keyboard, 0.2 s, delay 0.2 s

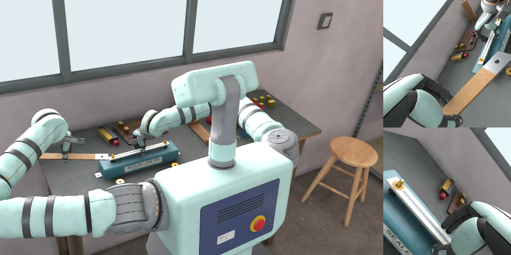R -114 869 1119, 4 100 2, -53 0 85, 29, tips 13 18 104, 17 60 105, 4 60 105. L -319 754 917, 0 100 0, 12 0 -99, 24, tips 13 -21 104, 18 -57 106, 3 -57 105. Base. Camera 1787, 5 56 83, 100 -9 0

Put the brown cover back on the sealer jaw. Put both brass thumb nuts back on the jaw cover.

R> d5 r17 w1 q1 z6 thumb -1 -2 0 index 0 2 0 middle 0 2 0 L> d17 f5 w20 q3 x15
